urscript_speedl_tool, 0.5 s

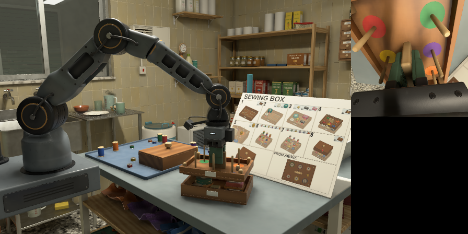R 120 279 876, 0 100 0, 41 0 91, 12. Base. Camera 381, 0 17 99, 100 2 0

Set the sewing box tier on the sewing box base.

speedl(in_tool([-0.005, -0.004, 0.018, 0.00, 0.01, -0.06]), a=5)
rq_move(254)
set_base([0.000, 0.000, 0.000])
